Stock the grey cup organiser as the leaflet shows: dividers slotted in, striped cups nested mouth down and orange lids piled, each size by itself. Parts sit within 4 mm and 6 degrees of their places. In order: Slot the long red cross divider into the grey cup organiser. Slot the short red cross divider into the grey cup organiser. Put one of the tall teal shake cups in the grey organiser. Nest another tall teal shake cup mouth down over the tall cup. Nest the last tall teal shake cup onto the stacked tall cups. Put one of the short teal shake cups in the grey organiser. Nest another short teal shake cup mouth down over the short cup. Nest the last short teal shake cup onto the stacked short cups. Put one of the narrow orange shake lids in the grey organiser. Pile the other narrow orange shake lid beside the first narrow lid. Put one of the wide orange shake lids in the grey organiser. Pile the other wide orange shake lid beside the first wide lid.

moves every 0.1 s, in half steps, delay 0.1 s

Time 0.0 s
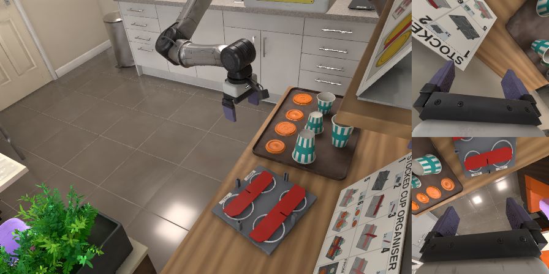C541 R512642437503600498428501431094e459612499 L622654408493600494498506600094e656640480

hold
R500494500 L500494500
R500482500e500482500 L500482500e500482500
R500470500e500468500 L500470500e500468500
R500470500e500466502 L500468498e500464502
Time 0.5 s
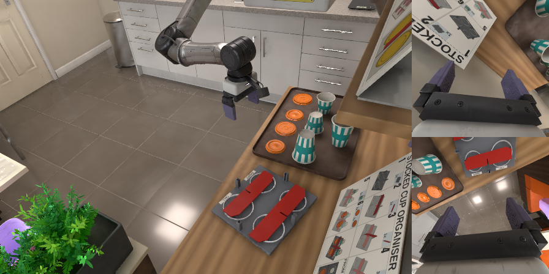C541 R512640437503600498428501431094e459611499 L622652408493600494498506600094e656639480

R500482500e500480502 L500482500e500480502
hold
R500500500
hold
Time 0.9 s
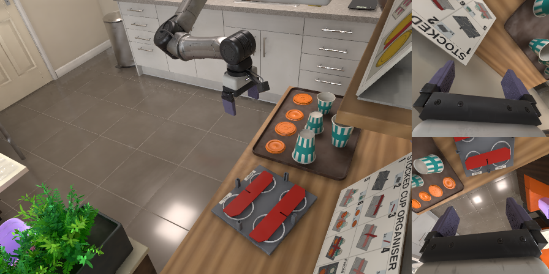C541 R512637437503600498428501431094e459606499 L622649408493600494498506600094e656634480

hold
R501502502499490504460e491484494 L478510498491512504471e511494505
R505504505498478510460e485470488 L451522498482524508500e509498513
R508506510496462516460 L422534497472540512500
R511508513495452519460 L404540496466550514500
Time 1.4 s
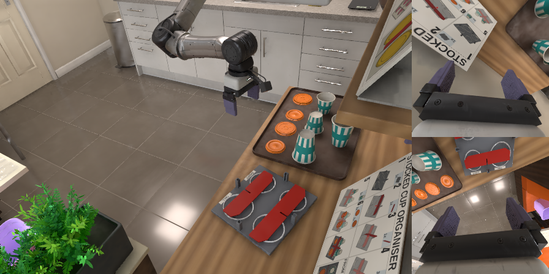C541 R513637438500600497433498426090e457603498 L618650408490599489506512599094e657633481

R513512516493446521460 L398542497459554514500
R512512518495446521460 L402538498455554513500
R510512517495444521464 L409532500452554511500
R509512515497444522500 L419524500449552508500
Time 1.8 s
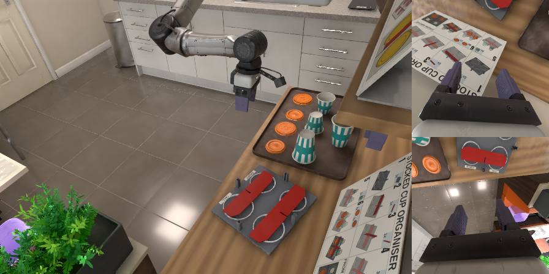C541 R515639441487599491465487407054e456599495 L598659407473591469538539584066e654636487

R506514516497444522500 L434514500446548503500
R503514519497444520500 L444508502443544496500e515492522
R500516523499444520500 L456502503440542491500e518490519
R494518523501444521500 L464498505441540489500e518490519
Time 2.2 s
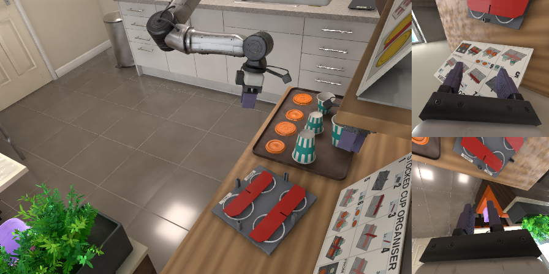C541 R516642445477595479512482402027e455593493 L582662407457573447563566541065e656635492

R487522526505444522500 L471492507439536487500e518492519
R480524532507444520500 L475488508438534482500
R472528538509444521500 L479486511439532480500
R464530543512444519500 L482484514439530478500
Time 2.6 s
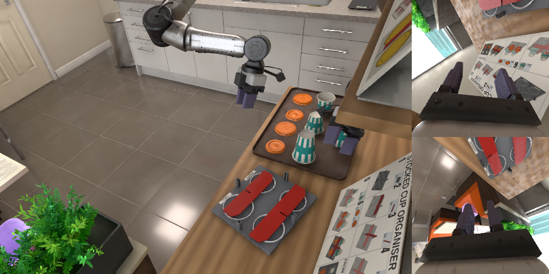C541 R514646450473592473548488413027e452590493 L577661408450555434574567499065e659634495

R454534550516446517500 L485482517440528477500
R446536559521448514500 L487480519438528476500
R442536566525454508500 L488480524438526474500
R443536570526458504500e450490559 L489480526438524474500
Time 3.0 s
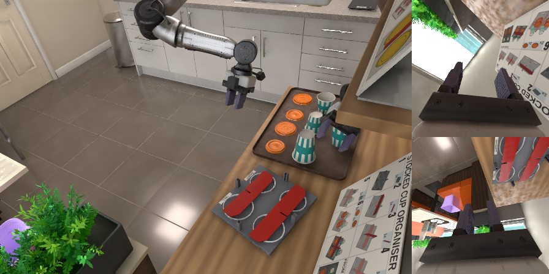C541 R505653460473592472578504438027e444585499 L573657411442533426579544458065e660633501

R442536574525466498500e449496570 L488480530438524474500
R447536579527474492500 L487480534439524472500
R451532580526482488500 L486480538439522472500
R454528583525488484500 L486480540438522474500
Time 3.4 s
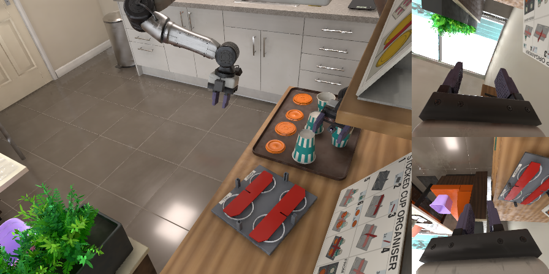C541 R493661475479596483591513462027e434583512 L571653417433513427574503433065e658634509

R459526589524498479500 L484484546440524475500
R466524593525504475500 L484486547438524474500
R474520594524514469500 L482490553438524474500
R479518598523522467500 L481492557438524476500
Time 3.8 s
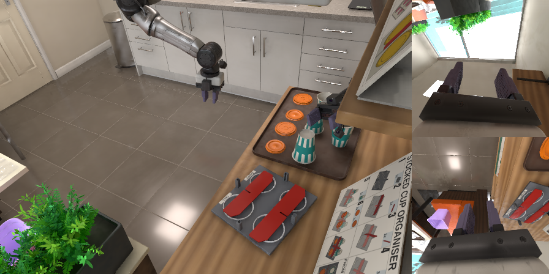C541 R484666493494600499594506467027e425580528 L568649426422497437558459430065e653634518

R489512594521532464500 L480494561438524478500
R496508588520538464500 L482498563438526478500
R501504577519544466500 L481502567439526480500
R506500567519548468500 L480506569438528482500
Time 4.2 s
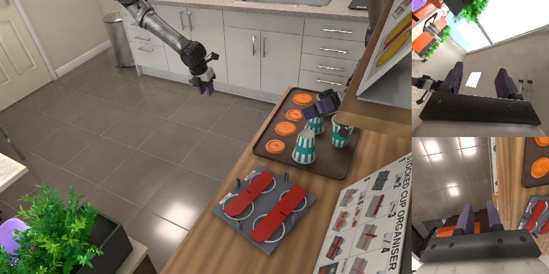C541 R482669512520597513585490448027e420578549 L564648439411487456537423448065e650634524

R509498556520550470500 L480510571438530482500
R511496548520550472500 L481512574438532484500
R513496538519550474500 L483516576437532486500e507498498
R512494534520552476500 L484522579439534487500e508498494
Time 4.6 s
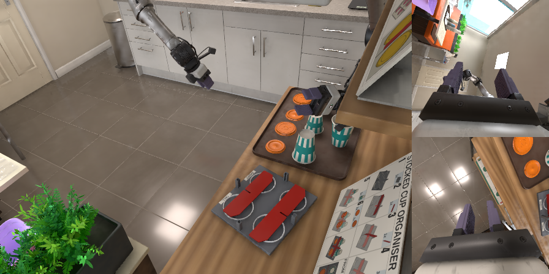C541 R483669525546588515558483420027e420576565 L559650454403485482518403482065e650634525

R512494528522552479500 L484526580441536489500
R513494524524552479500 L484528579440538491500
R514496520526550480500 L484530579440540493500
R514498518526550480500 L485532577442542493500
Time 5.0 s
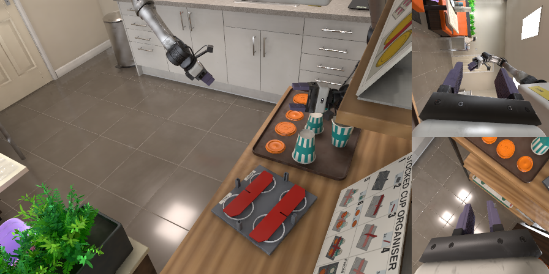C541 R486668531563577507522491403027e421575574 L556655470401492512511403522065e652633523

R515500514527550482500 L487534575443542496500
R515500512529548483500 L486536571443544496500
R516502510532548481500 L485538568445544498500
R516504508534546482500 L484538562445546498500
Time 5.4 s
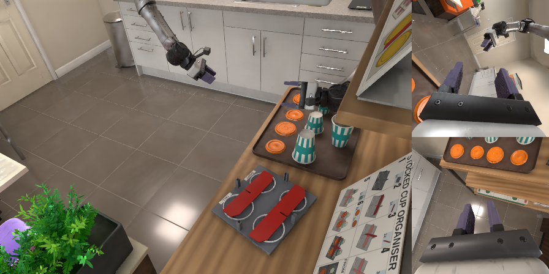C541 R489667534573568497487510401027e422575580 L553662486409507542519419556065e654634517

R519504507535544482500 L481538557446546501500
R523506508538544481500 L479536550448548501500e475518459
R525508508538542481500 L472532545448548503500
R525508508538542481500 L465526539445546505500
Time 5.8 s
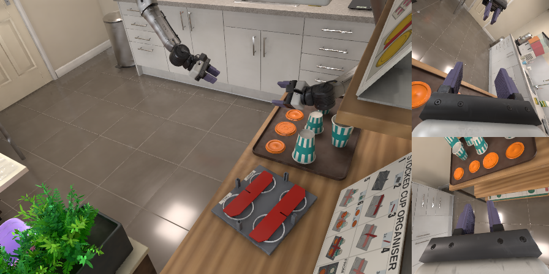C541 R493668536579560488459538417027e423578582 L549670498427527563541445572065e652637508

R525508506540540479500e503516495 L459522531445546505500
R525510506540540479500 L456518526445544505500
R524510504538538481500 L451516521447544507500
R523510506535534482500 L452512519449540508500
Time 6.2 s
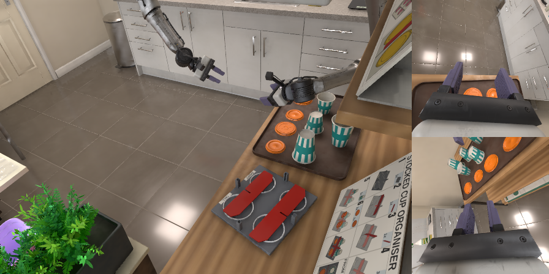C541 R498670538583552479445567450027e425582582 L540676506450555567570479569065e639643497

R519508505529526485500 L460508512457532508500e446514478
R514506503521518491500 L471504509470522505500
R508504502511510497500 L486504505485512502500
R502500500502504499500 L494502500
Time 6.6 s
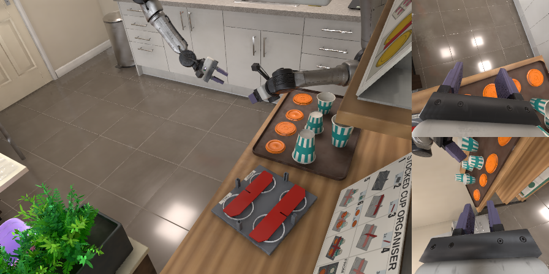C541 R502672538584549475445579473027e425584582 L533677508460569560583499556065e631645494

hold
hold
L502500500500500500500
B501500503
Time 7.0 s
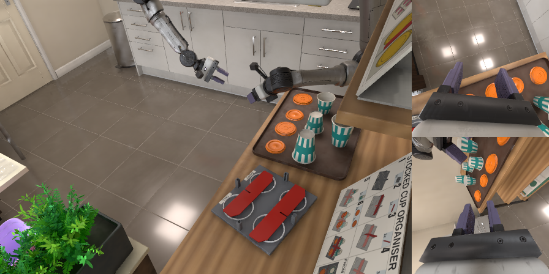C541 R502672539583549474445580475027e426585583 L532678508461571559584500555065e630645493

L500500500 B503500508
B506500515
R500500498 B508500521
B511500527
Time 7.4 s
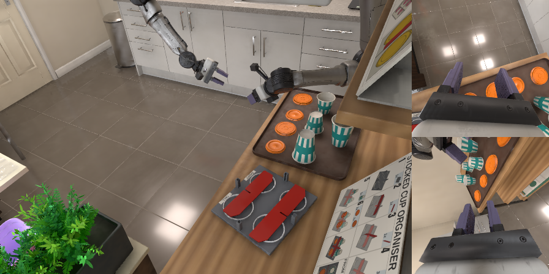C541 R501672535584549476446580473027e424585579 L532678506460571558582500557065e631645493

B513499533
B516499539
B518499545
B521498550
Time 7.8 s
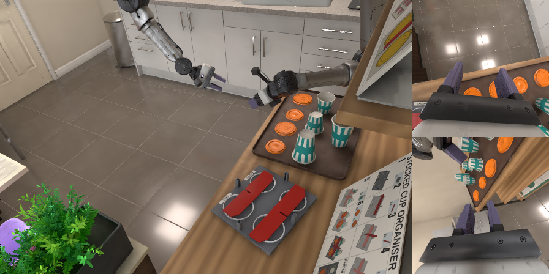C541 R498672524586549485449580468027e418585561 L532678498454571554576500565065e632645495

B524496555
B528495560
B531493565
B533491569
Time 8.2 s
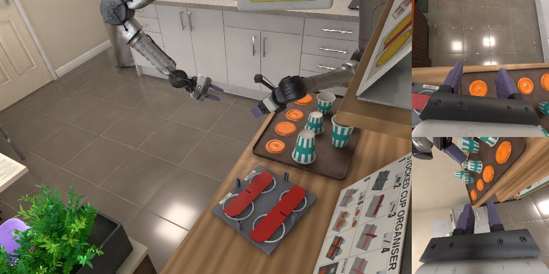C541 R495672505587549499455580460027e410585529 L532678484446571545564500576065e631645498

B535488573
B537486576
B539483579
B540479582
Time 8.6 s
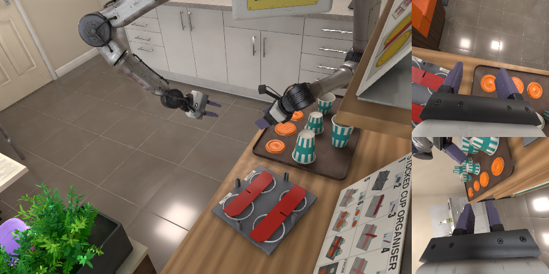C541 R492672479586549517465580451027e404585486 L532678466437571533547500588065e627645500

B540476585
B540473587
B540469589
B539466589
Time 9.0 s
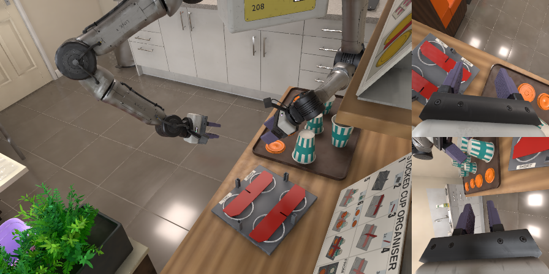C541 R490672448579548538478580444027e404585435 L533678447431571517524500597065e617645503

B537464590
B534461590
B531459590
B528458589
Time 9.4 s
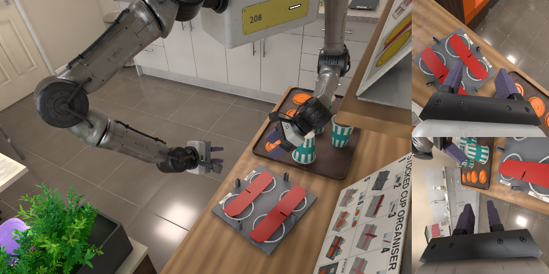C541 R492672419566548557493580440027e412585383 L533678428429571498498500600065e600645504

B525458587
B521458586
B517458585
B514459583
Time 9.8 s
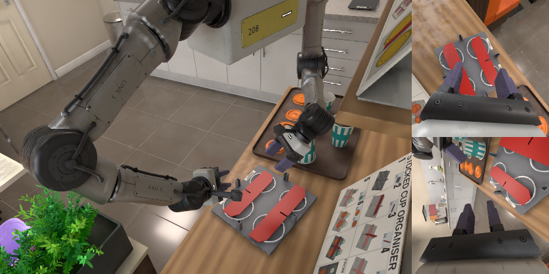C541 R495672394550549572508580440027e428585339 L533677413432571481473500596065e580645503

B511461579
B508464576
B506466572
B504469568
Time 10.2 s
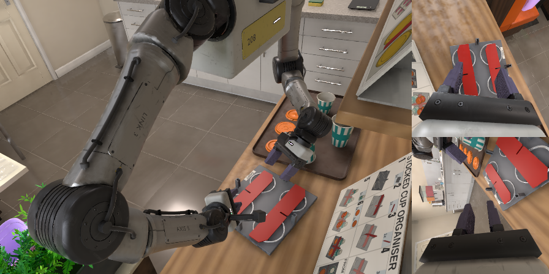C541 R501672377533549581521580444027e449585307 L533677404438571466452500588065e559645501

B501472563
B500475559
B499478555
B498481549
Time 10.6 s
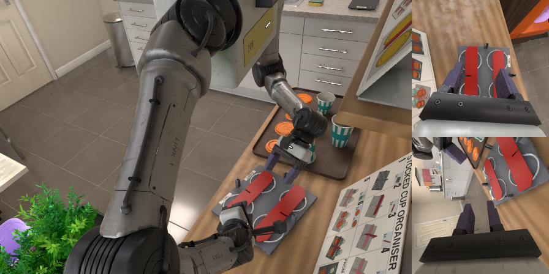C541 R507672367518548586531580448027e469585288 L534678399445571455437500578065e541645499

B498483543
B498486538
B498489533
B498491526
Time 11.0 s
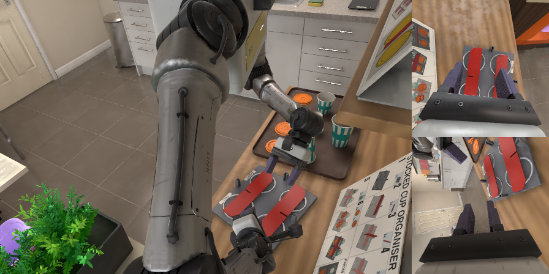C541 R511672361506549587538580453027e487585277 L534678397452571448427500569065e526645497

B499493520
B499495514
B499498507
hold
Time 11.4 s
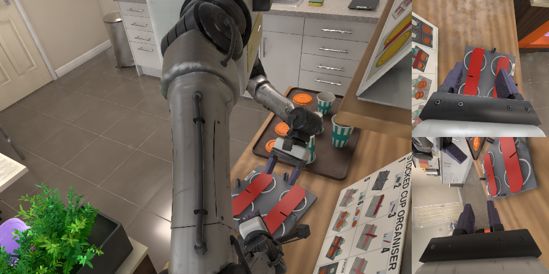C541 R513672360502549587540580455027e492585275 L534677397454571446424500566065e522645496

hold
hold
hold
hold
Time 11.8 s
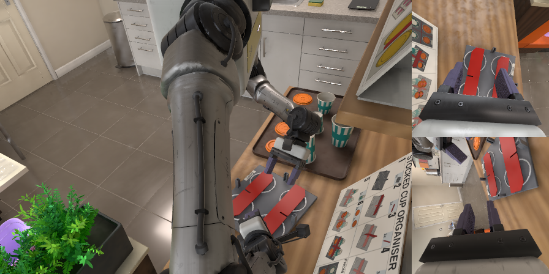C541 R513672360502549587540580455027e492585274 L534678397454571446424500566065e522645496

R516496510500502500500 L509520506
R534492521500504500500 L517542513500502500500
R555488535500506500500 L528570520500504500500
R564486539500506500500 L533586523500506500500
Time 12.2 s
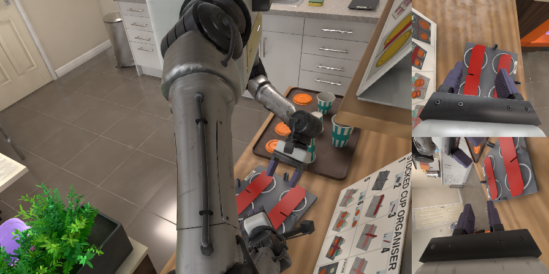C541 R517671363504549587539580454027e494585275 L536683399453571447425500566065e523645497

R555488535500506500500 L535590523500506500500e522500493
R539490524 L531582522500506500500e519502488
R520496511 L519566515e514502487
R507498504500502500500 L513546507
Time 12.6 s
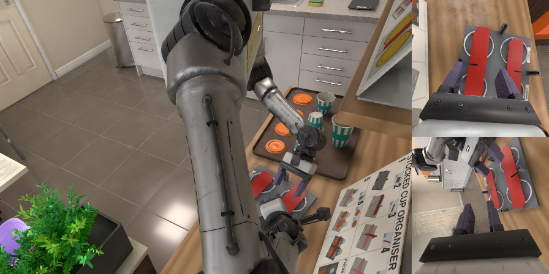C541 R528669370507549587537580453027e503588276 L543702403451570449428500570065e528645495

R500500500 L505524503
hold
hold
hold
L491514494502500500500
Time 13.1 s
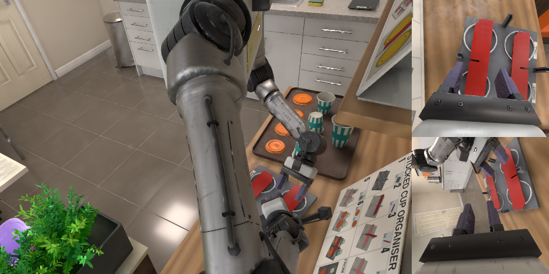C541 R528669370507549587537580452027e502588276 L544705404451570449428500569065e529645494

L485528486
L479540478
L477544478
L481538485
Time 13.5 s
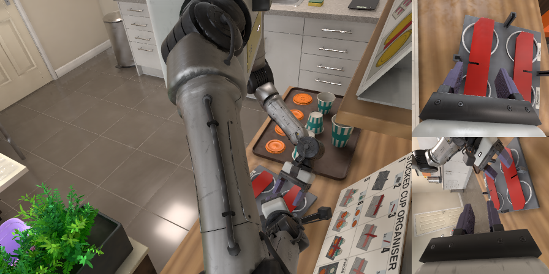C541 R528669370507549587537580452027e502588276 L541710401451571449428500569065e528646491

L488528491
L495522495
L495518495
L497510497
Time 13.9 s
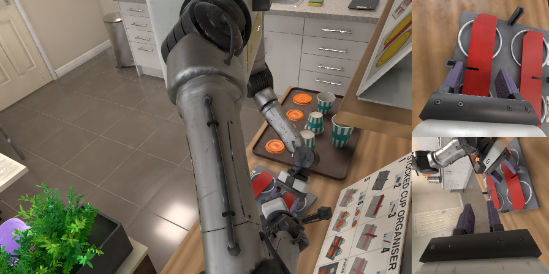C541 R528669370507549587537580452027e502588276 L538718399451571449428500570065e528646486

hold
hold
L500500500500500500485
hold
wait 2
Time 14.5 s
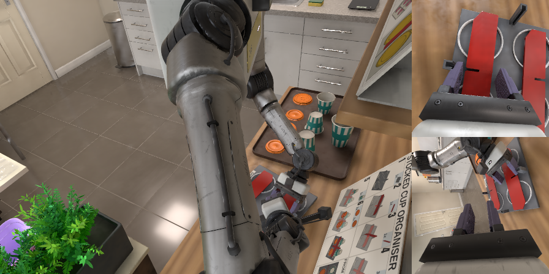C541 R528669370507549587537580452027e502588276 L538718398451571449428500570065e528646485

hold
hold
hold
hold
